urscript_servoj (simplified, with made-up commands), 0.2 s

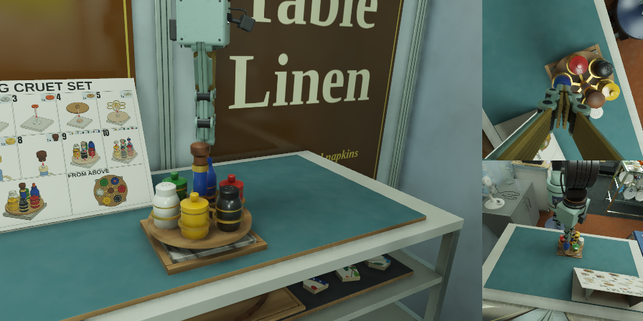R joints -13 37 93 0 51 -47, 825 178 200, 0 0 -100, -87 50 0, 0. Torso joints 161. Camera 174 451 381, 83 -45 -32, -47 -88 3
servoj([-0.2208, 0.6407, 1.6190, -0.0017, 0.8871, -0.8241])
rq_move(255)
set_torso([0.161])

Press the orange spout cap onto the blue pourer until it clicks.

sync()
